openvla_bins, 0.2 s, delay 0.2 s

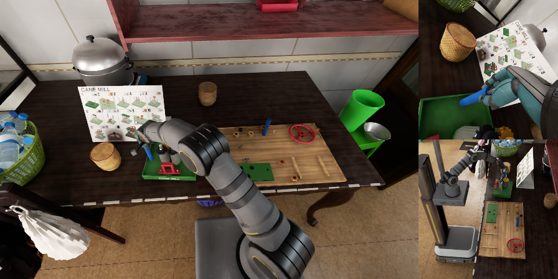R -287 30 815, -1 60 80, -68 -59 44, 12, tips 12 26 104, 18 50 105, 3 52 105. Base. Camera 1543, 0 -61 -79

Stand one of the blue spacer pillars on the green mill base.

128 127 127 128 128 128 51 128 127 128 128 129 128 128 129 128 128 128 128
